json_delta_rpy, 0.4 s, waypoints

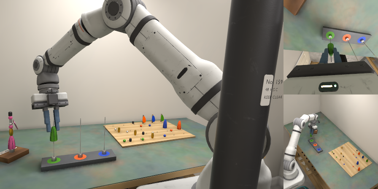R 485 383 138, -32 -10 -94, 31 -95 0, 17. Base. Camera -245 342 376, 92 -36 -15, -35 -93 6

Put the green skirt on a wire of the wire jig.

{"arm": {"position": {"x": 0.2, "y": -0.6, "z": -54.8}, "rotation": {"roll": 0.1, "pitch": -0.2, "yaw": 0.0}, "grip": 0.00}, "base": {"forward": 0.2, "left": 0.0, "turn_left": 0.0}}
